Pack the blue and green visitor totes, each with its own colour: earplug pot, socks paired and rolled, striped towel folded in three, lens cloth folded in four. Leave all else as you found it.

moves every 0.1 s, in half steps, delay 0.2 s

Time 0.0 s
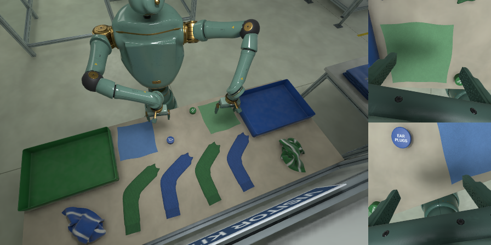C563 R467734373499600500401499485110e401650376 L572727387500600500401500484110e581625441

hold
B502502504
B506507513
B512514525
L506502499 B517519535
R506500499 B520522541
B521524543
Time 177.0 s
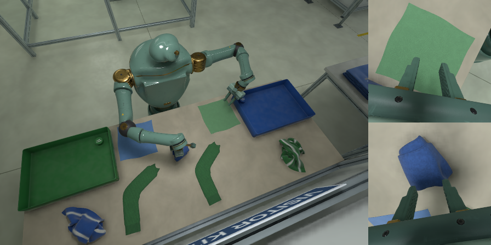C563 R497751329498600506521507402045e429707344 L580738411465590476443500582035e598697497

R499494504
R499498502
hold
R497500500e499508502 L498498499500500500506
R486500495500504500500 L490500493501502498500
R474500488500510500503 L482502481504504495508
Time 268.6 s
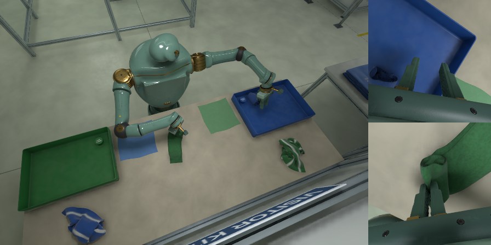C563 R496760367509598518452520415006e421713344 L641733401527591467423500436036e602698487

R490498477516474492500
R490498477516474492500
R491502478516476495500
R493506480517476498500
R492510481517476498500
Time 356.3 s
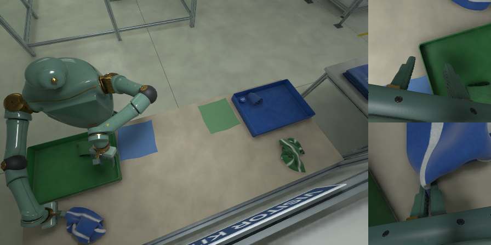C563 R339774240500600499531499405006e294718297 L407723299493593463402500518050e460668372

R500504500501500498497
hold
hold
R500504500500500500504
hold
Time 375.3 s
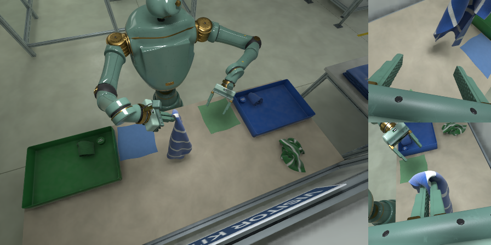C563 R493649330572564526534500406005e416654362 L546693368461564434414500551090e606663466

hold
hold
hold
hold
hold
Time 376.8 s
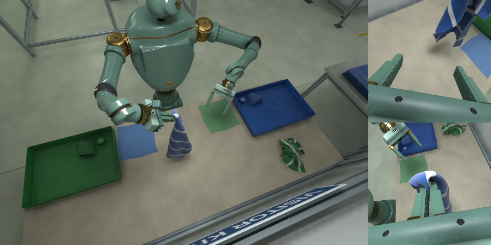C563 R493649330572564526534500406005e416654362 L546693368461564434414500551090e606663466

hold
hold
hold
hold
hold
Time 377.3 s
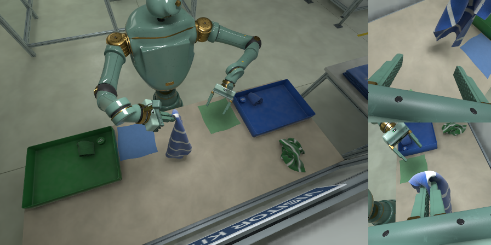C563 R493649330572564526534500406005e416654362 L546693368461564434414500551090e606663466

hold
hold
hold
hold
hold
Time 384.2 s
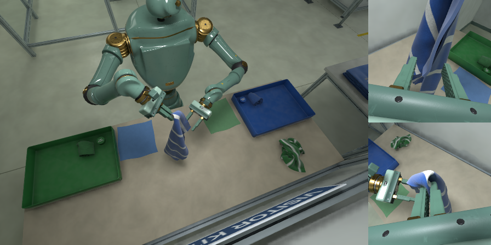C563 R493649330572564474466500406005e401659364 L509690340441534427422500563045e588681435

L496502495
hold
hold
hold
L499498502500500500493
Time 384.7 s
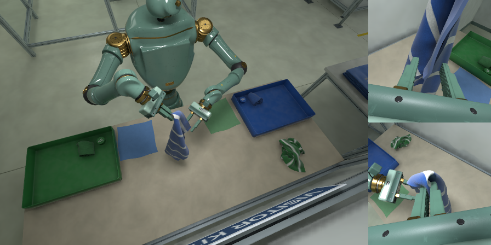C563 R493649330572564474466500406005e401659364 L508691338441534427422500563038e587681434

hold
L499498502500500500497
hold
L500500500500500500493
hold
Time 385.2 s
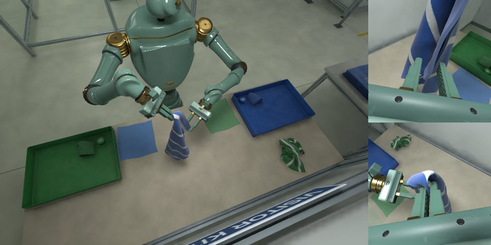C563 R493649330572564474466500406005e401659364 L508690338441535427422500563028e587681434

L499498502500500500497
L500498503
L502498501500500500493
hold
L499500502500500500497
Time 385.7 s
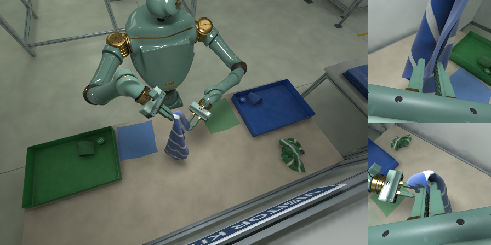C563 R493649330572564474466500406005e401659364 L508690338441535427422500563018e587681434

L499500502
L499498502500500500503
hold
L499498502499500502497
hold
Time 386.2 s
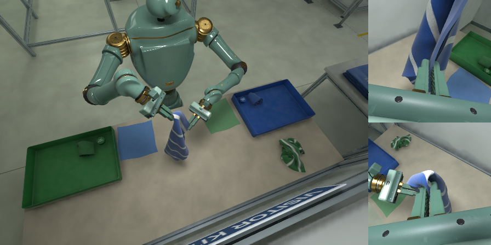C563 R493649330572564474466500406005e401659364 L508691338441535427422500563007e587681434

hold
hold
L502500501501500498497
hold
hold
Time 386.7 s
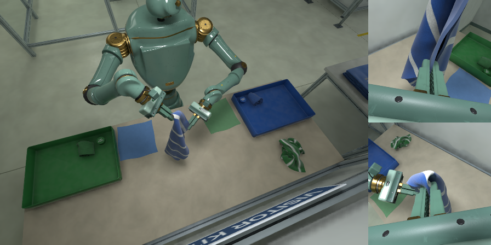C563 R493649330572564474466500406005e401659364 L508690338441534427422500563003e587681434

L499500502500500500504
hold
hold
hold
hold
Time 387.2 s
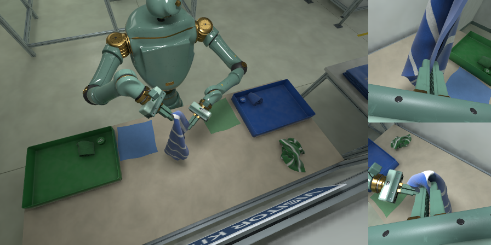C563 R493649330572564474466500406005e401659364 L508691338441535427422500563003e587681434

hold
hold
R500500503496500502500 L503496502
R500502503495500504500 L506492505502502497500
R499504504491498508500 L512488507505502494500
R499506504489496511500 L517486511508502493500
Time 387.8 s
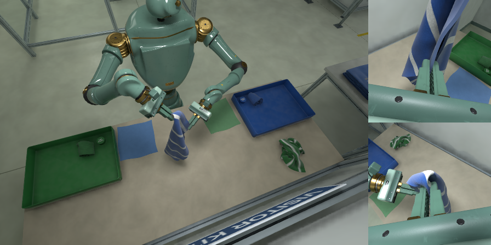C563 R493649330571565473466498406005e401659364 L508690339441535427422500563003e587681434

R498508506485494516500 L522482514510502493500
R498508506484494518500 L526480515513504490500
R497508508483494519500 L528476516514504488500
R497510508483494519500e512492497 L528476516513504487500
R498510506483494519500 L525478517511504489500
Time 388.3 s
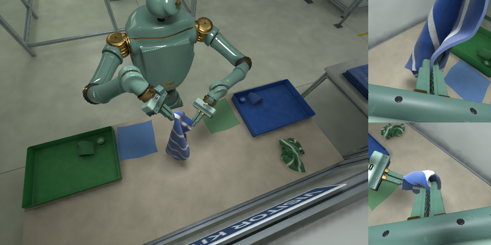C563 R493651331564570469471484406005e402657363 L514686341442545432424500565003e590673435

R498510506483494519500 L525478514510504487500
R496508505484494518500 L521480511509504485500
R496506505485494516500 L517482511507504480500
R498506503488494516500 L514482508503502477500
R498504503489494514500 L512482507499502474500
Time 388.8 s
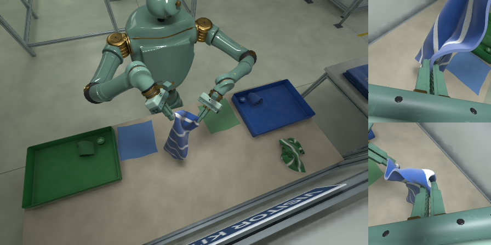C563 R492654332554574461481466408005e404655363 L521681345447558439426503567003e593663436

R499504504490496513500 L511482506501502473500e496458492
R498504503490496513500 L511482506499502472500e495458491
R498504503490496513500 L511482506498502473500e495462494
R498504503490494513500 L511484506498502473500
R498502503490494513500 L511482506498502473500
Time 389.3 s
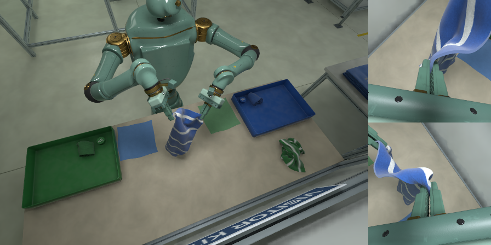C563 R492655333547577456489456411005e406653363 L524677346461569439430520568003e593654434

R498504503490496513500 L510482507499502472500
R498504503487496513500 L511482506501502473500
R498504503487496513500 L511482506501502473500
R499504502490494513500 L511482506498502473500
R499504502490494513500 L511482506498502473500
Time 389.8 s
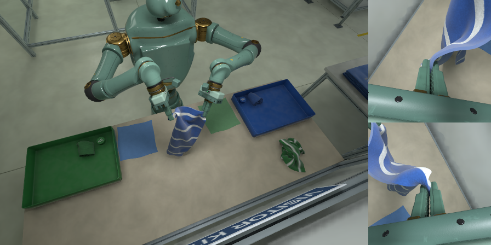C563 R491657333540577451499447415005e407651363 L527672347477576439438536569003e591645432

R498504503490496513500 L511480506498502473500
R498504503489496514500 L511480506499502472500
R498502503490496513500 L511480506499502472500
R498502503490496513500 L512480504499502474500
R498504503490494513500 L511482506499502474500
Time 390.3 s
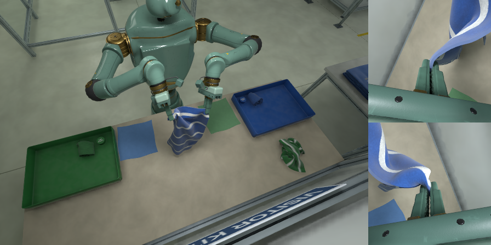C563 R491658333533577446509440420005e409649363 L530668349495579438450551570003e587637430

R498504503489494514500 L511480506498502473500
R498504503490496513500 L511480506499502472500
R500502503490496513500 L511480506499502474500
R499502502491496511500 L509482505498502476500
R499502502493496510500e508504499 L509484505499502479500
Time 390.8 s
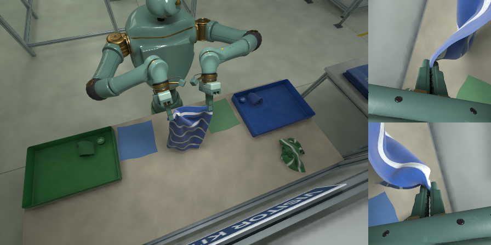C563 R490659334526576440519435426005e410648363 L533663350513577438465562570003e584630428

R498500503494498508500 L506488502499500484500
R499500502496498505500 L503492502500500490500
hold
hold
hold
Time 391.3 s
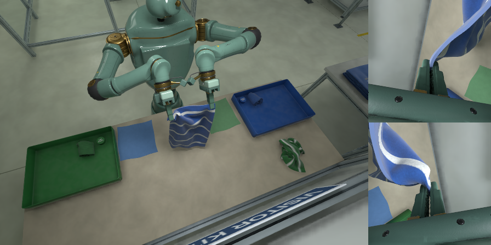C563 R490660334523574437525433430005e412648362 L535660350523574437475567570003e581626428

hold
R499500502
hold
hold
hold
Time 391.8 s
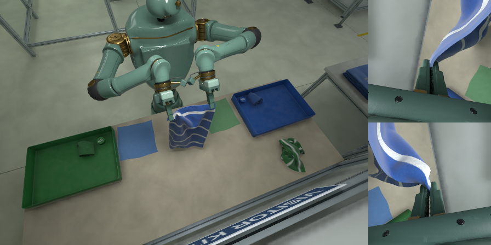C563 R490660334523574437525433430005e412648362 L535660350523574437475567570003e581626428

hold
hold
hold
hold
hold
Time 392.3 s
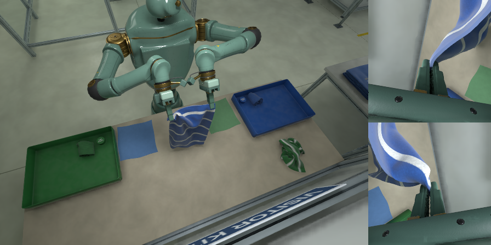C563 R490660334523574437525433430005e412648362 L535660350523574437475567570003e581626428

hold
hold
hold
hold
hold
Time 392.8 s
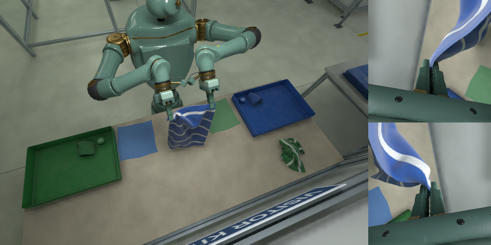C563 R490660334523574437525433430005e412648362 L535660350523574437475567570003e581626428

hold
hold
hold
hold
hold
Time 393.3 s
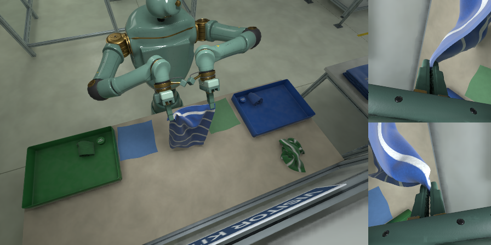C563 R490660334523574437525433430005e412648362 L535660350523574437475567570003e581626428

hold
hold
hold
hold
hold
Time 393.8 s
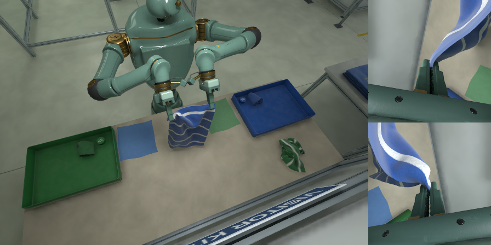C563 R490660334523574437525433430005e412648362 L535660350523574437475567570003e581626428

hold
hold
hold
hold
hold
hold
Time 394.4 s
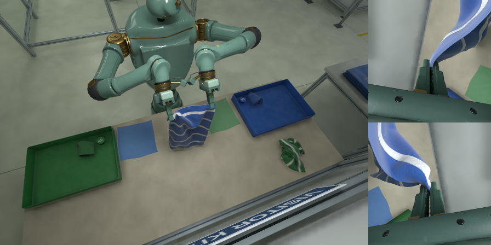C563 R490660334523574437525433430005e412648362 L535660350523574437475567570003e581626428

hold
hold
hold
hold
hold
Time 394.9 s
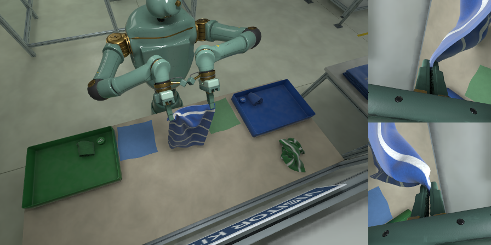C563 R490660334523574437525433430005e412648362 L535660350523574437475567570003e581626428

hold
hold
hold
hold
R502498491 L505498491
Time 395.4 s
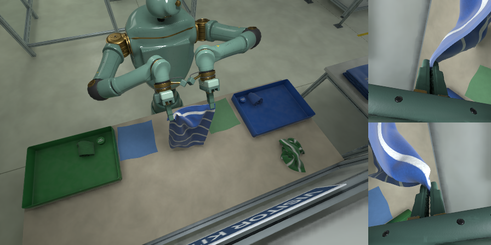C563 R490660334523574437525433430005e412648362 L535660350523574437475567570003e581626428

R506500479497500500500 L510500480498500499500
R509500462496500499500 L518502466496500499500
R513502450 L524502453
R515500441496498499500 L529500446496502499500
R515500438494498498500 L529500442494502498500
R515500438492500497500 L531500443492500497500
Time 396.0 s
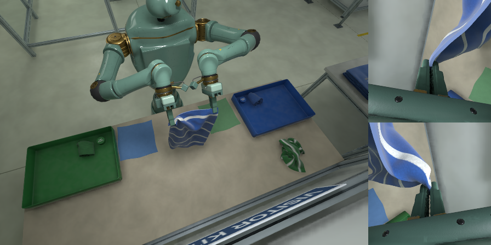C563 R492660327523573436525432431005e414650362 L538660343523574436475568569003e580629426

R515500438 L531500443
R515500438494500498500 L528500444494500498500
R515500438494500498500 L529500442494500498500
R515500438492498497500 L529500442494502498500
R515500438 L530500445494502498500
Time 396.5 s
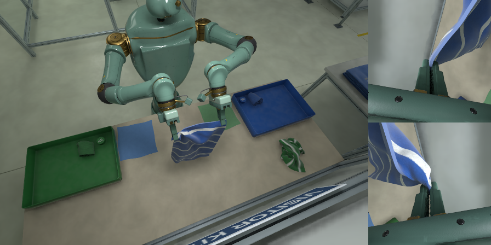C563 R496661310523571434524430433005e420654362 L546661328524571434476570567003e577634421

R516500439494500498500 L529500446492500497500
R515498444494500498500 L527500448
R511496456494500498500 L522498459496500499500
R505496471 L514498473496500499500
R503498487 L507498488
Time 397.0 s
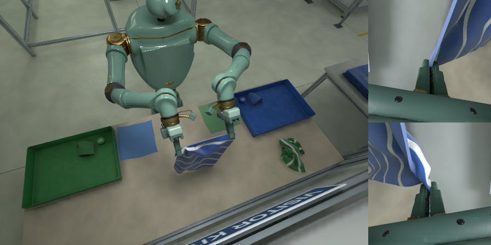C563 R500661294525568431524427436005e428653363 L554661314525568431477573564003e571638416

hold
hold
R499498502498500499500
hold
hold
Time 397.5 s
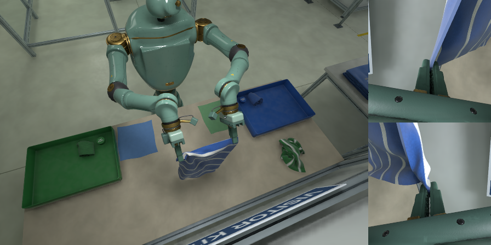C563 R501661290525567430523426437005e431653363 L556661310525567430477574563003e569639414

hold
hold
hold
R502496501
hold
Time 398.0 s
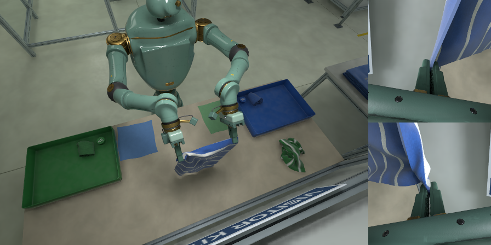C563 R501661290525567430523426437005e430653363 L556661310525567430477574563003e569639414

hold
hold
hold
R498508506 L498506506
R496518512502500501500 L496518512500500500500
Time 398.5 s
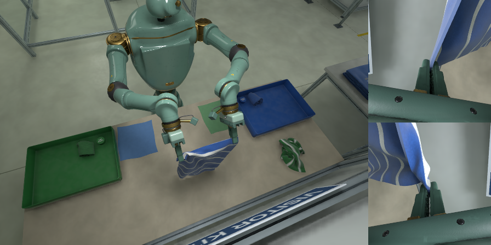C563 R501661290525567430523426437005e431652363 L556661310525567430477574563003e569639414

R493532520 L493532520503500500500e515506507
R491540525503500502500 L491540525504500501500
R488548529504500501500 L490546530506500502500
R487548530506500502500 L491548531506500502500
R486548535506500502500 L490548535506500502500
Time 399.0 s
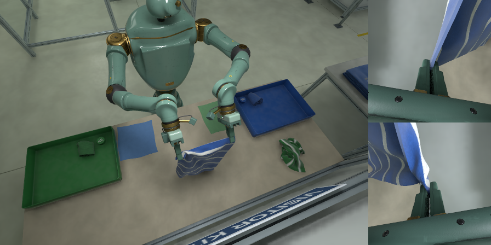C563 R500667294524568431523427436005e427657363 L554667313525568431477573564003e572640416

R485544539506500502500 L487544540506500502500
R482540547508500503500 L483540548508500503500
R481538551509500505500 L481538551509500502500
R481538554509500505500 L480538553509500502500
R480538553509500505500 L481538554510500503500
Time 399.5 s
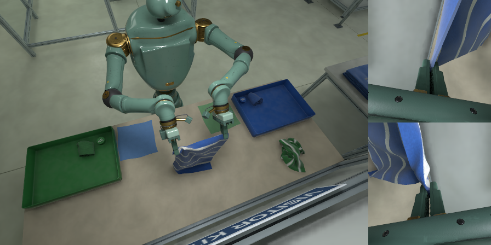C563 R496679303523572434524430432005e420665363 L551679323523572435475569568003e578645419

R480538553509500505500 L481538554509500505500
R480536553509500505500 L481536554509500505500
R481536554510500503500 L481536554510500503500
R481536554509500502500 L481538554510500503500e511500511
R481538554509500505500 L480538553509500502500
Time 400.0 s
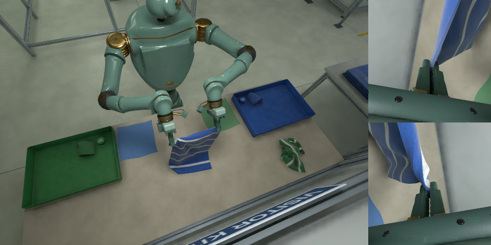C563 R491689317521577440526436428005e413670364 L546689336521577440473564572003e583647424

R480538553509500505500 L480536553509500502500
R481538554510500503500 L481538554510500503500
R480536553509500505500 L481538554510500503500
R480536553509500505500 L481538554509500505500
R480538553509500505500 L481536554509500505500
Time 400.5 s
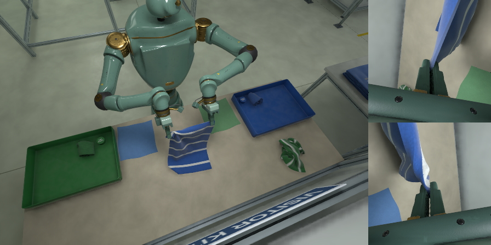C563 R486699330519582446528442423005e406674366 L541699350520582446472557577003e586648426

R481538554510500503500 L481536554510500503500
R480536553510500503500 L481538554509500502500
R480538553509500505500 L480538553509500502500
R481538554508500503500 L480538553510500503500
R481536554508500503500 L481536554510500503500
